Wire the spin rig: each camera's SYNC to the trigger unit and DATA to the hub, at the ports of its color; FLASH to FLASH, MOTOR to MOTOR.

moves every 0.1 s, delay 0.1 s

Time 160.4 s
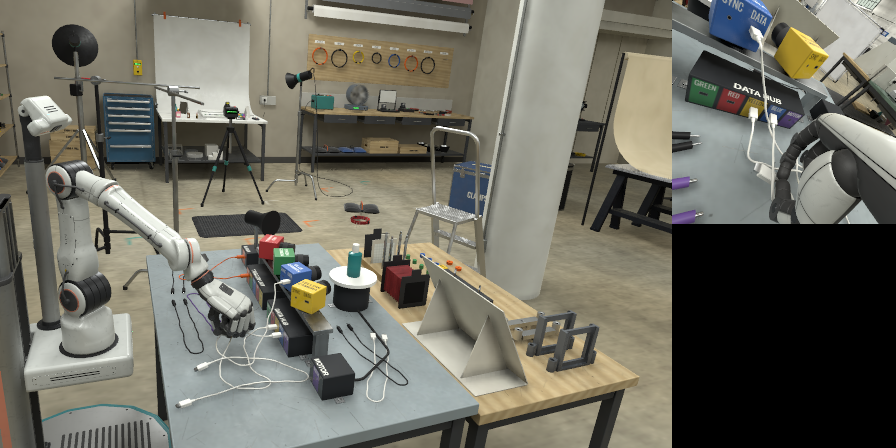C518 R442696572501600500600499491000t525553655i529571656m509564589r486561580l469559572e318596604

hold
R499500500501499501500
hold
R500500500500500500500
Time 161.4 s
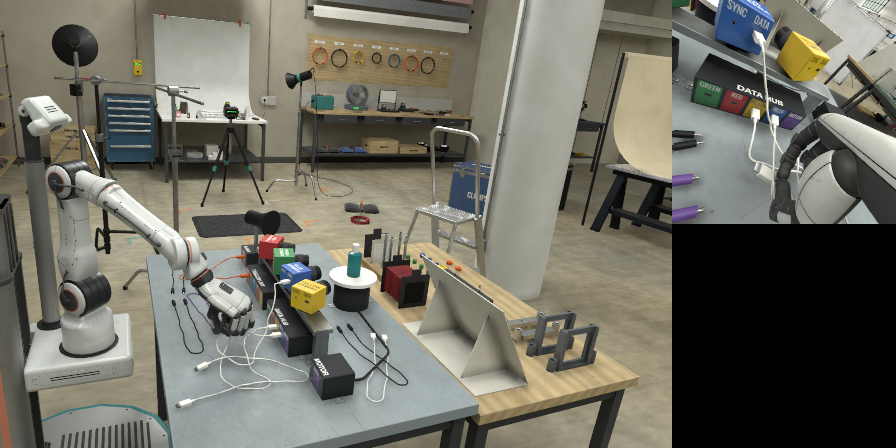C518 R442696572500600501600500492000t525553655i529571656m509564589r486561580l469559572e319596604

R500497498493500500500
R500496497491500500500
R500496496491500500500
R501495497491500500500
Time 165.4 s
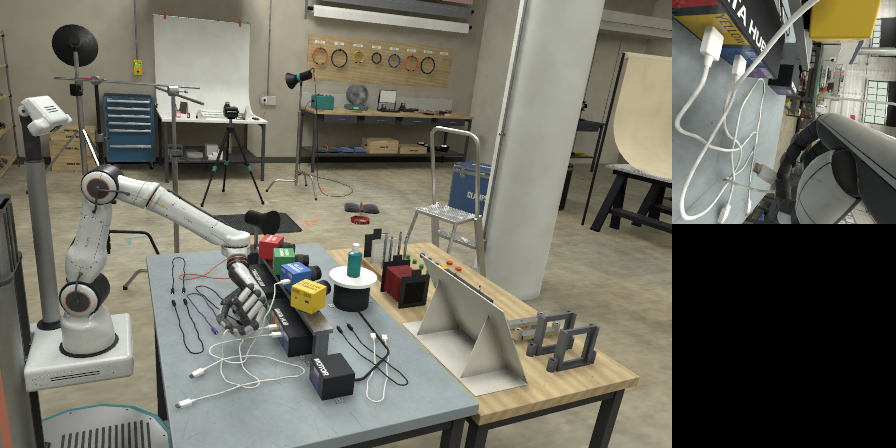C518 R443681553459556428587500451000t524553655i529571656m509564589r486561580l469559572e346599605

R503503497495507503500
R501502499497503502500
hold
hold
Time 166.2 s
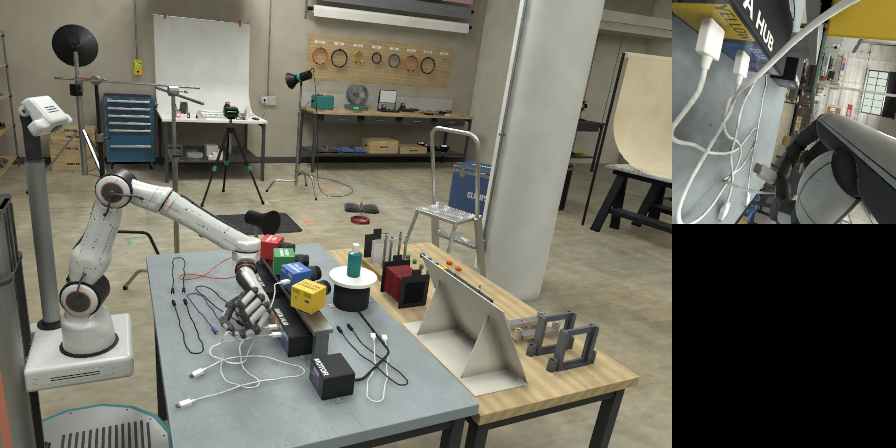C518 R444682554457555428586500448000t524553655i529571656m509564589r486561580l469559572e348600605

R493501506511491495500
R493501506512490494500
R494502506513490495500
R493502506513490495500
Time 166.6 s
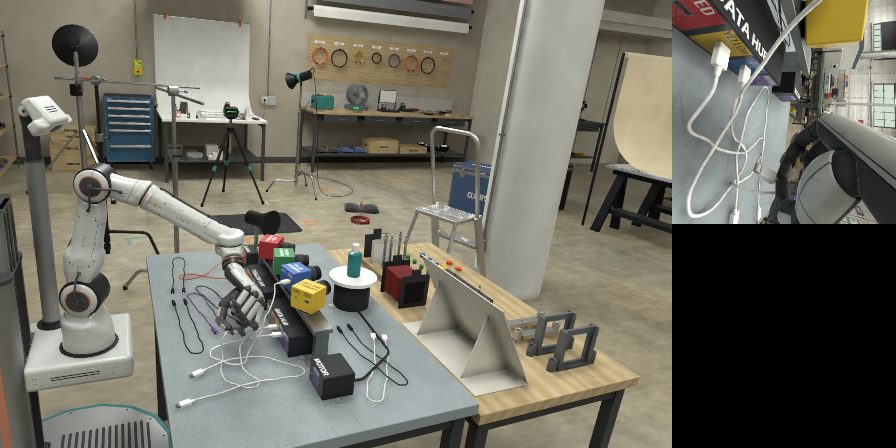C518 R442684557472569433592500462000t524553655i529571656m509564589r486561580l469559572e333596603

R494502506513490495500
R494502506514490496500
R494502506514490497500
R494502505514490497500
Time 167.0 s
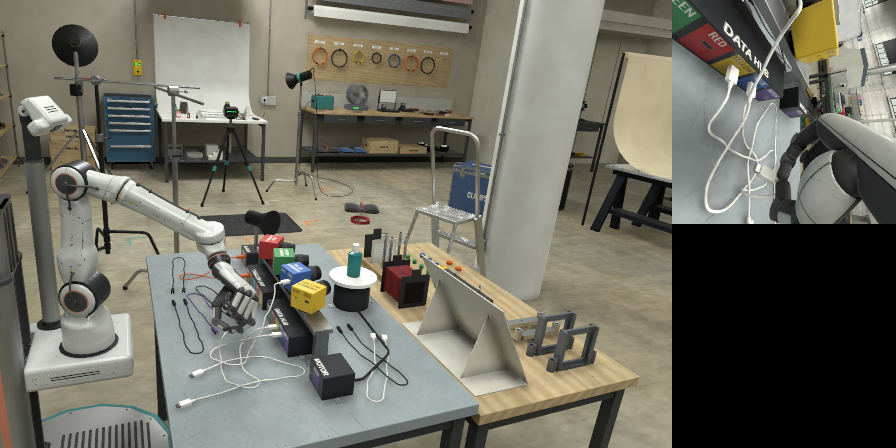C518 R441686560486582444597500476000t524553655i529571656m509564589r486561580l469559572e319596603

R494502505514490498500
R495502505514490498500
R496502505513490499500
R496503504513491499500
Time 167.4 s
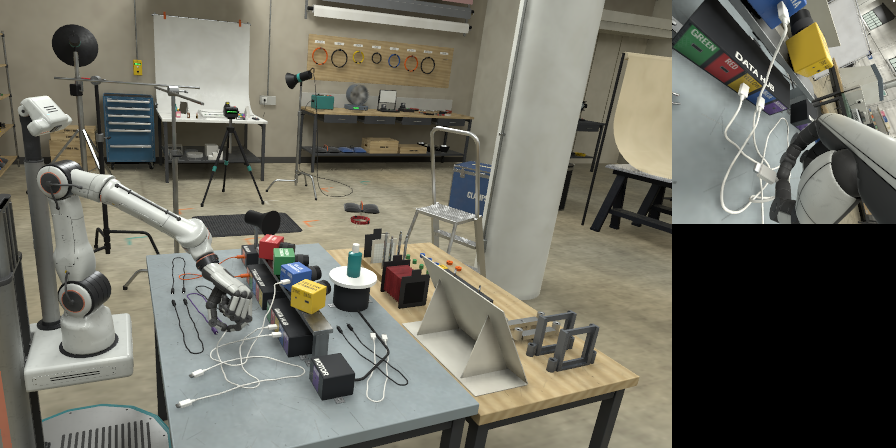C518 R439688564496591459600500492000t524553655i529571656m509564589r486561580l469559572e311597604

R496503504513491500500
R496503504512491500500
R496503504513491501500
R496504504514491502500
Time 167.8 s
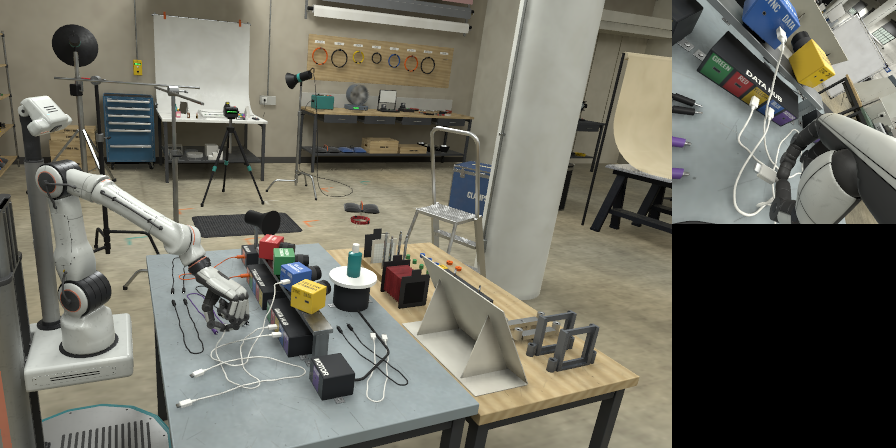C518 R438690567501597476600500506000t524553655i529571656m509564589r486561580l469559572e311597606

R497504505514490502500
R497507507513490502500
R497510509513490503500
R496515511510493503500
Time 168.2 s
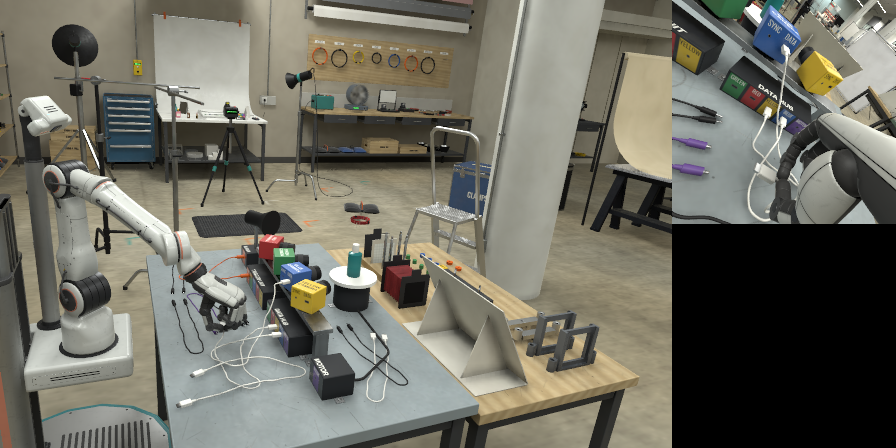C518 R437692571501600495598500521000t524553655i529571656m509564589r486561580l469559572e317596605

R496522514506496501500
R495526516
R495524515
R495521512
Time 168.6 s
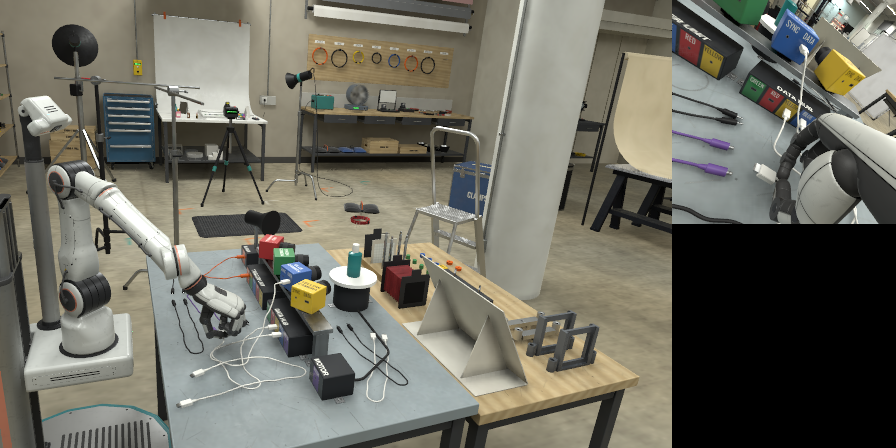C518 R435702577500600500597500524000t524553655i529571656m509564589r486561580l469559572e320596604

R497518507
R499512504
R499505501
hold
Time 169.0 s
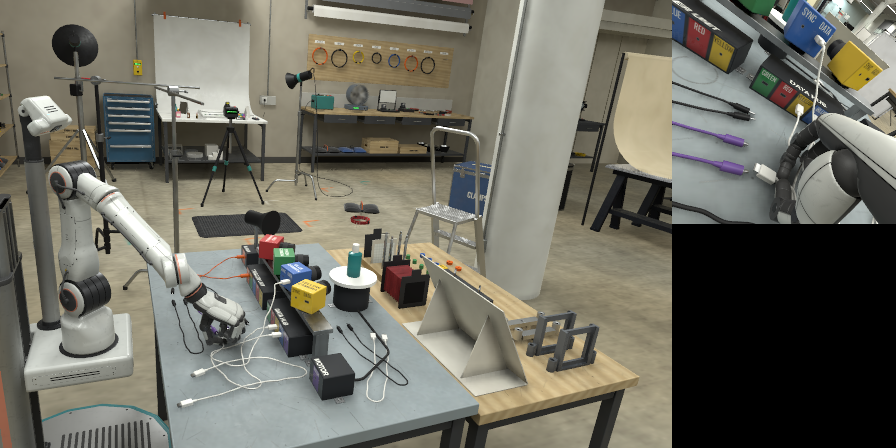C518 R435708579500600500597500524000t524553655i529571656m509564589r486561580l469559572e321596603

hold
hold
Rt502510495i500491494m500500501r499500500l500500501
Rt501501498i499500497m500498507r500498505l500500503
Rt500492501i497514499m500498512r500495508l502496507
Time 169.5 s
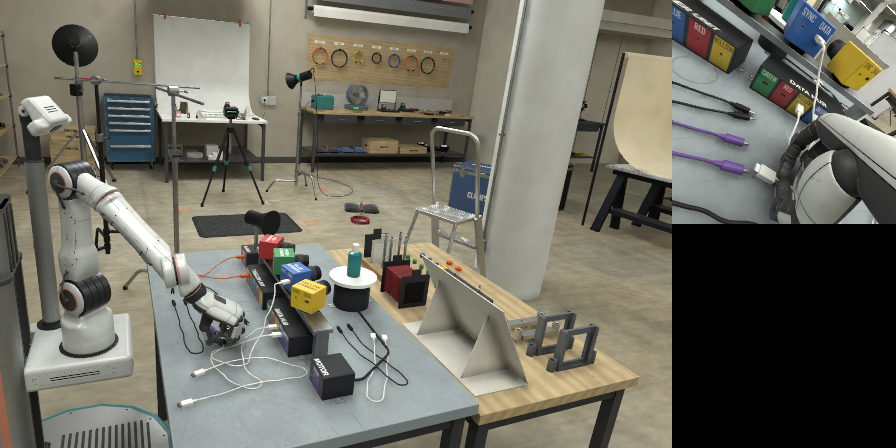C518 R435708579501600500597499524000t524553655i531571656m509564590r486561580l468559573e321596603

Rt500489500i495520501m500501511r500498507l502496510
Rt500488501i497520502m500500509r500499504
Rt500494500i497510501m500500506r500500503l500500505
Ri498502500r500500503
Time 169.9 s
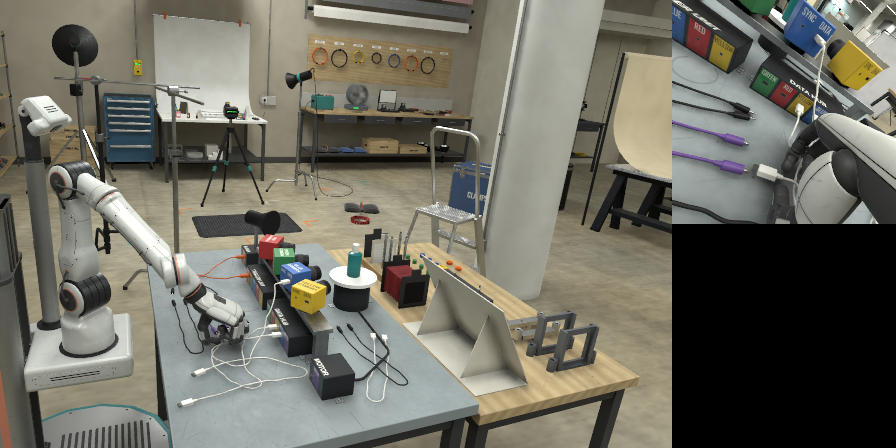C518 R435708579501600500597499524013t524542655i526591657m509563603r486558588l470555583e321596603

Rr500500503
Rt500501500r500500503
Rr500500503
hold
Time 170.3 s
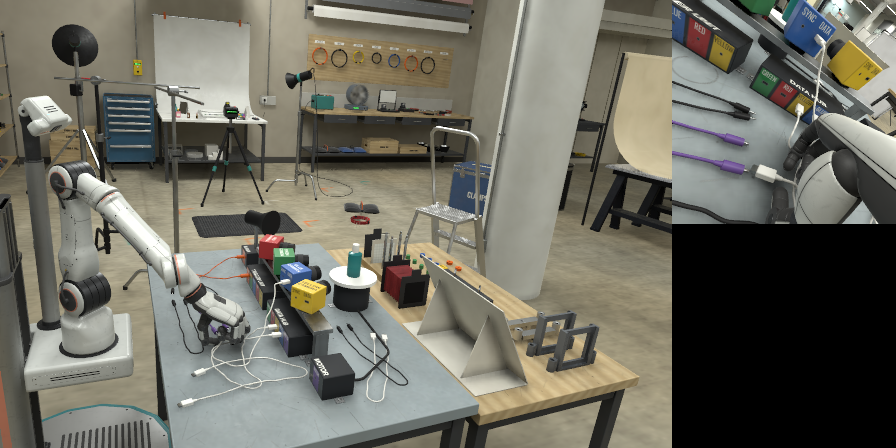C518 R435708579501600500597499524014t524541655i524592657m509562606r486557592l470556584e321596603

Rr500500501
hold
hold
R500493500
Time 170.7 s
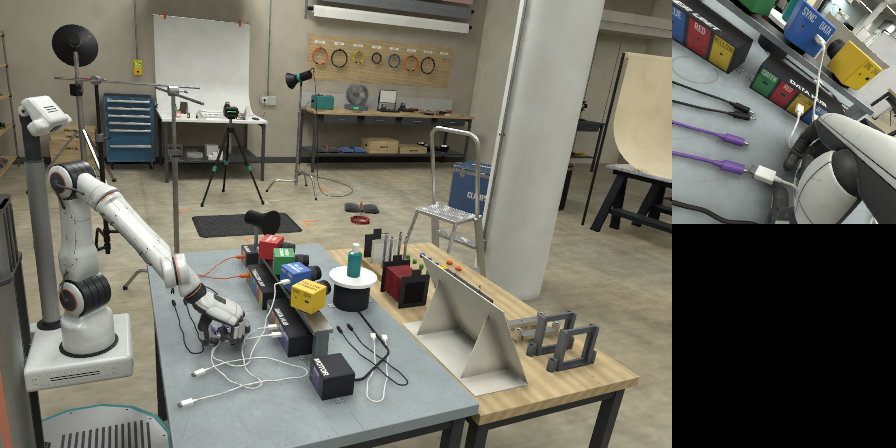C518 R435708579501600500597499524014t524542655i524592657m509562606r486557594l470556584e321596603

R500482500
R500475500
R500473500
R500480500
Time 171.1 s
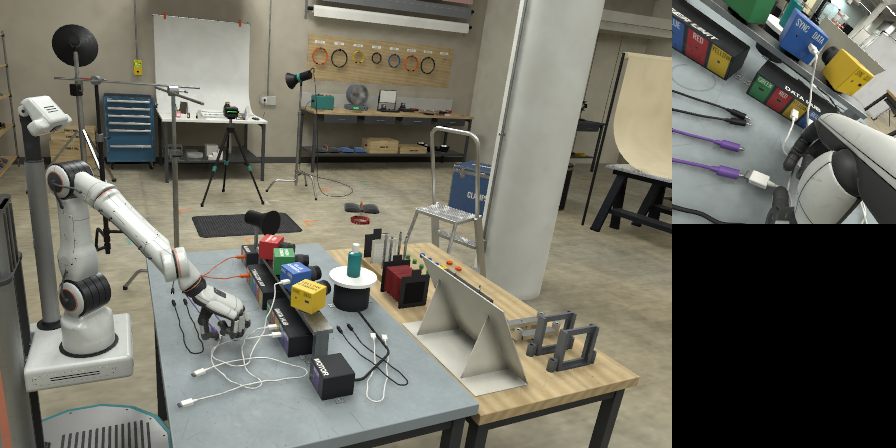C518 R435700579501600500597499524014t524542655i524592657m509562606r486557594l470556584e316596605

R500491500
hold
R500500500
hold
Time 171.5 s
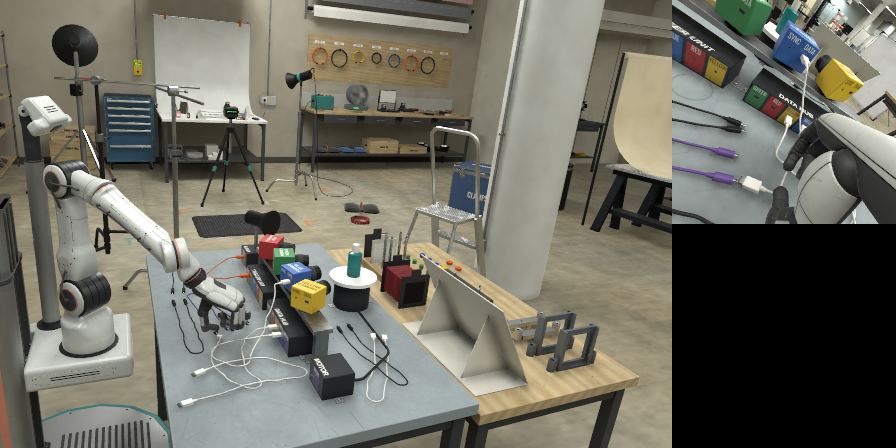C518 R435696579501600500597499524014t524542655i524592657m509562606r486557594l470556584e316596606

R499500502499500500500
R497502504495500499500
R495504506492500498500
R494504507490500497500
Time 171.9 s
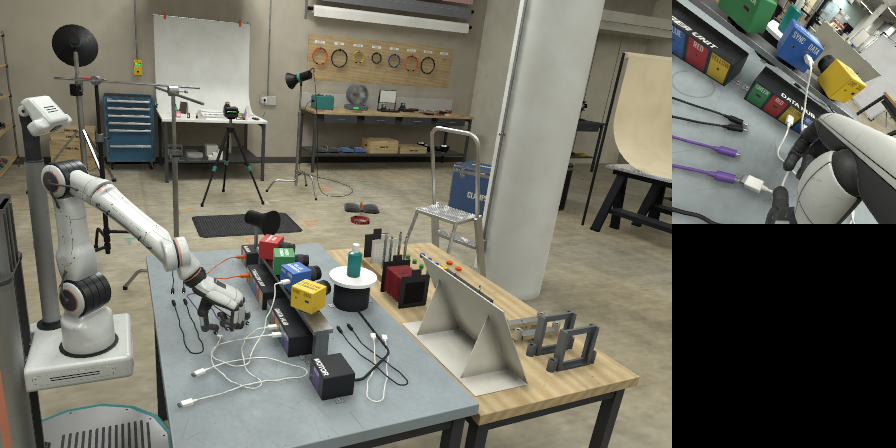C518 R434698580502600494597500524014t524542655i524592657m509562606r486557594l470556584e312596607

R493504507489500497500
R494504507489500496500
R494505507489499496500
R494506507489499497500
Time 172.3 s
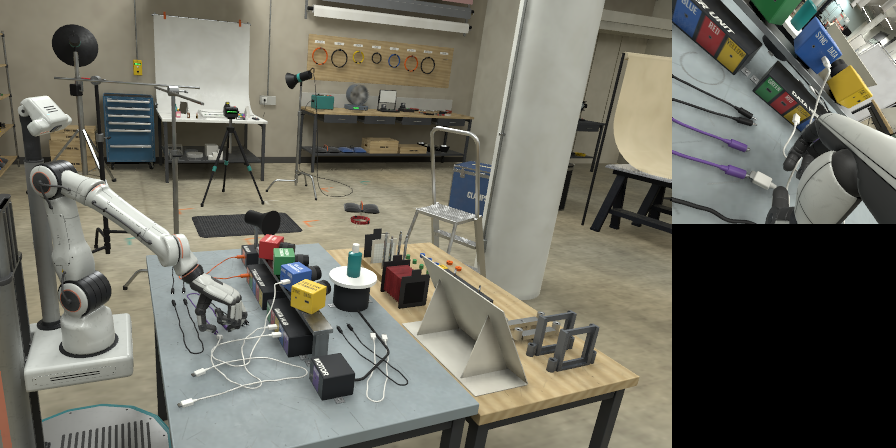C518 R431700582506597477597500524014t524542655i524592657m509562606r486557594l470556584e304598607

R495508506491500498500
R497511504496500499500
R499512502499500499500
R500511500
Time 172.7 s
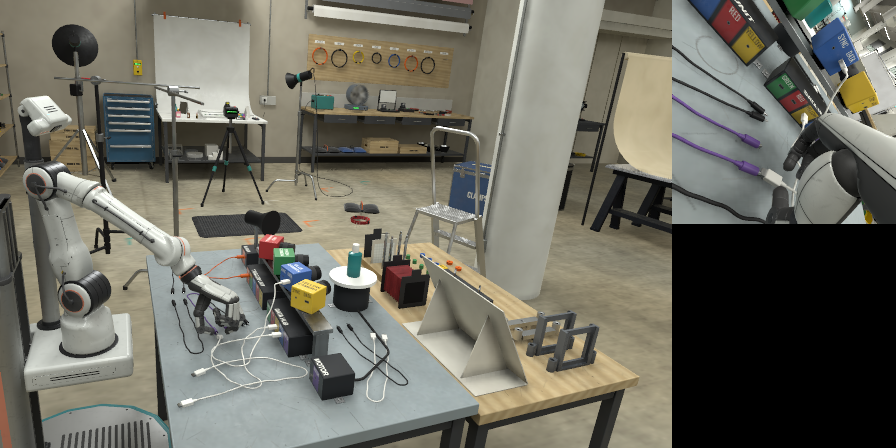C518 R430704584508595469597500524014t524542655i524592657m509562606r486557594l470556584e302598606

R500508500
R500504500
hold
hold
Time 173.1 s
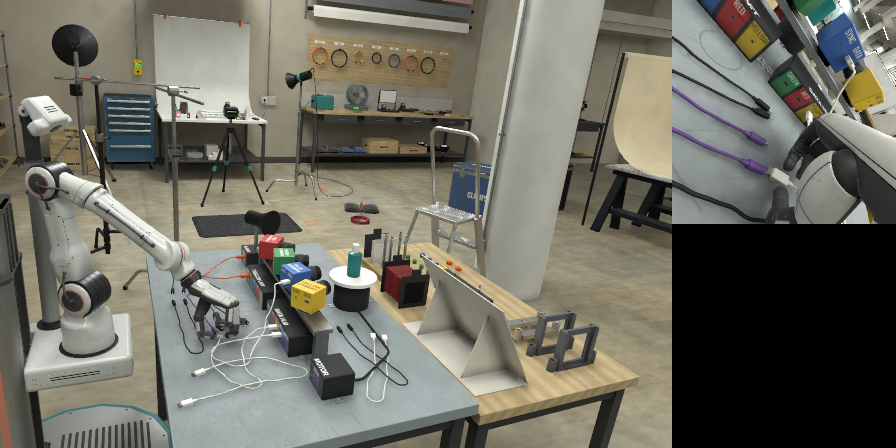C518 R430706584508595469597499524013t524542655i524592657m509562606r486557594l470556584e303598606

Rt500502500i500497500
Rt500505500i501495500
Ri501495500
Ri501495500
Rt500502500i500495500
Rt500502500i500495500
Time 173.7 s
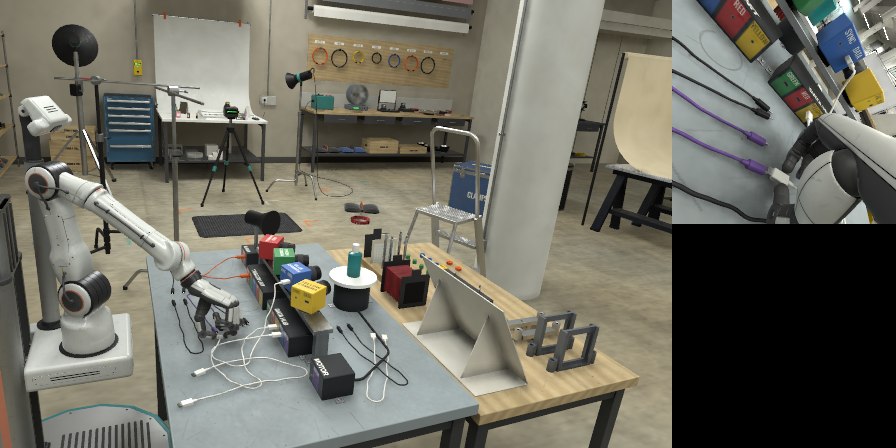C518 R430706584508595469597499524006t525547655i526586657m509562606r486557594l470556584e303598606

Rt500503500i500495500
Rt500499499i500499499
Rt500502498i500497498m500500497r500500498l501500499
Rt500503498i501497498m500499495r500500496l501500496
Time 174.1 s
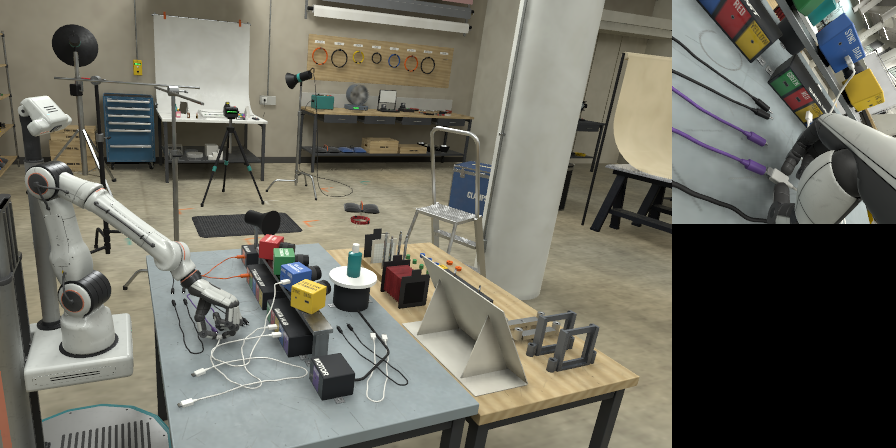C518 R430706584508595469597499524004t524547655i525583657m509562606r486557594l470556584e303598606

Ri501496498r500500496
Rt501504499m500500495r500500496l501501496
Rm500500495r500500496l501501496
Ri500497499r500500496
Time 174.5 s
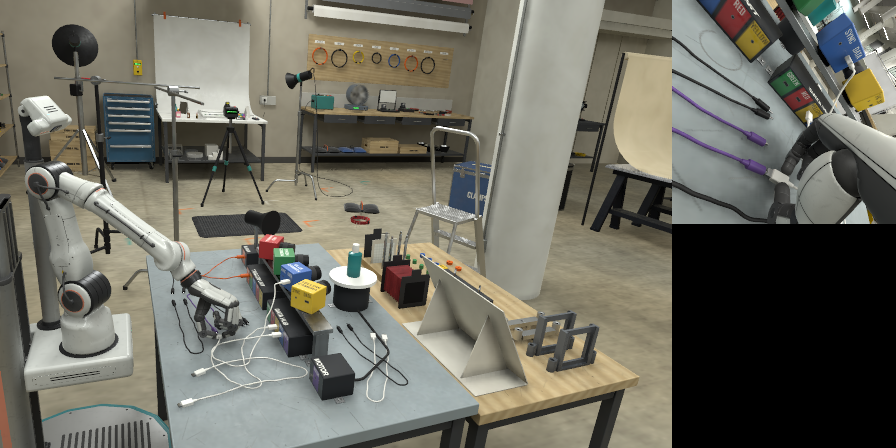C518 R430706584508595469597499524003t524548654i526582656m509562599r486557589l470556580e303598606

Rm500500496r500501496l500500497
R500498500t500505498i500496498m500500496r500501496l500501497
R500492500t500507497i501493497m500500496
R501485499m500501496r499501497l500501498
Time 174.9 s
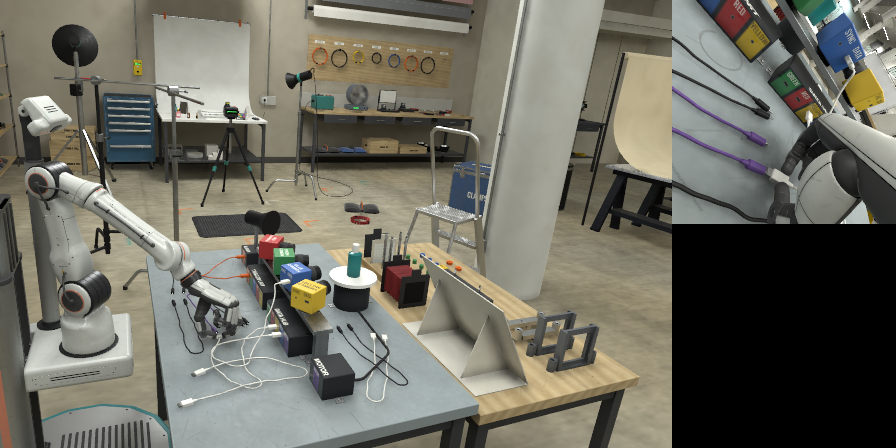C518 R430706584508595469597500524002t525548654i526582656m509562594r486558584l470558575e302598606

R505478497500502501500t501507497r499501497l500501498
R512475494502505501500i501493497m500502498r499502498
R524474488504510501500m500501498r500502498l500501498
R533475481505514501500
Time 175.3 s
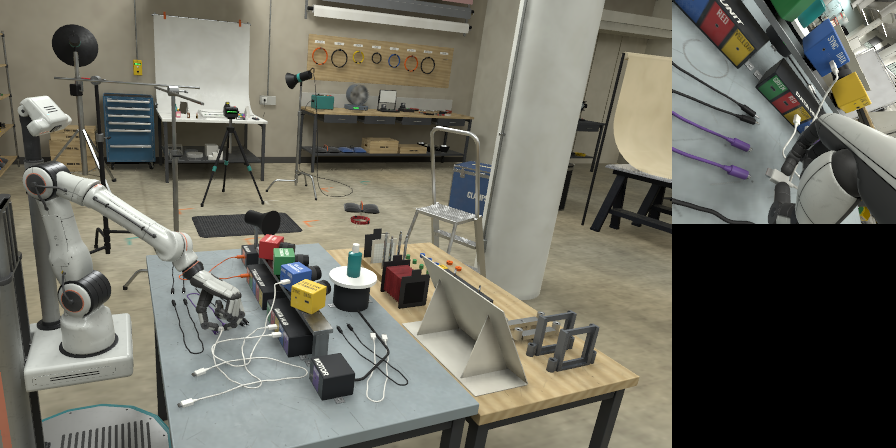C518 R434696582506595471598499519003t524548654i526581656m509563590r486559581l469559573e305598606

R532477476506516501500
R527480473506517500500
R521483471506516499500
R518484470506516498500
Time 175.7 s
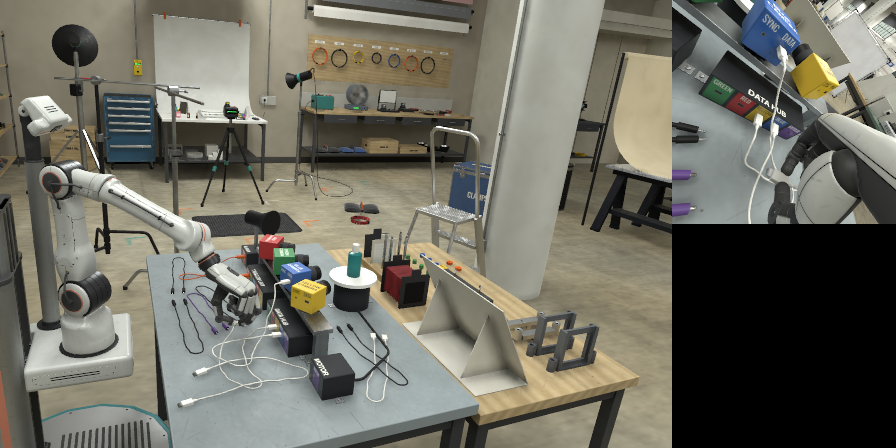C518 R446687571499598480600500495003t524548654i526581656m509563589r486560580l469559572e318596604

R516485469505516498500
R517485470505517498500
R520485471505517498500
R524484474505516497500
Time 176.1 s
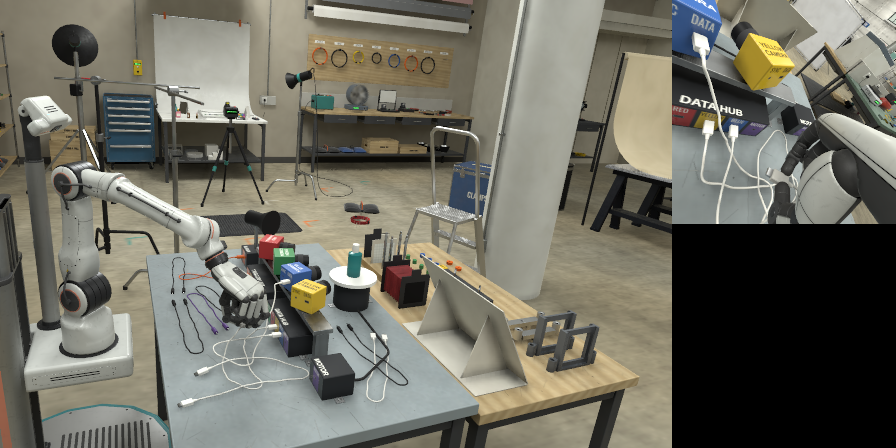C518 R453680558497600491595500470003t524548654i526581656m509563589r486560580l469559572e327596601

R532484477504516497500
R536484482504515497500
R532487488503512497500
R524490492501508497500
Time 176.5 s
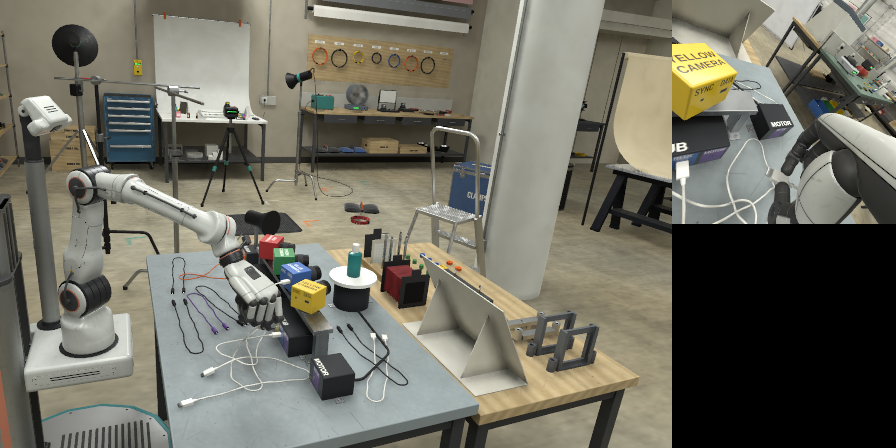C518 R467674549500600499585500448003t524548654i526581656m509563589r486560580l469559572e341598596

R512495497500504498500
R503498500
hold
hold
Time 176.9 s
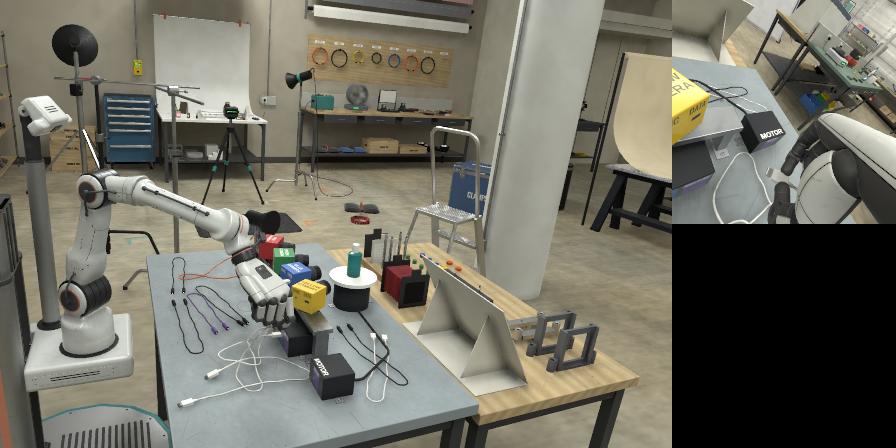C518 R472672547502600500582499443003t524548654i526581656m509563589r486560580l469559572e343598595

hold
R505498509500500499500t502510496i502491496m500500501l500500501
R511496519500501498500t503518492i504483491m500500502r500500501l501499502
R517495528500501497500t504526487i505477486
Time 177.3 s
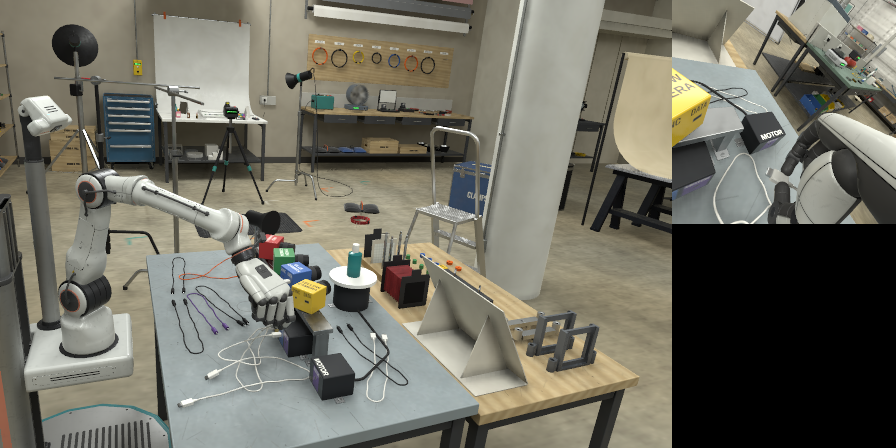C518 R473672550503600500582498443003t525548654i526581656m509563590r486560580l469559573e344599596

R520494533500501496500i503476485m499500500r499501500l501500500
R520495534500501497500t504526487m500500499r499501499
R518496532500501497500i504475484l500501499
R515498525m500501499r500501499
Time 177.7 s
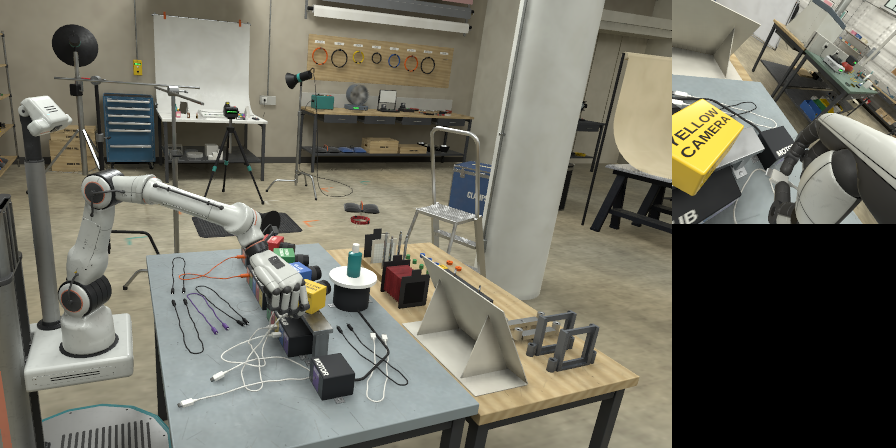C518 R483670563507600499581494442002t524549655i527581657m509563590r485561580l469559573e348600598

R511499519
R506499510
R501499503
hold
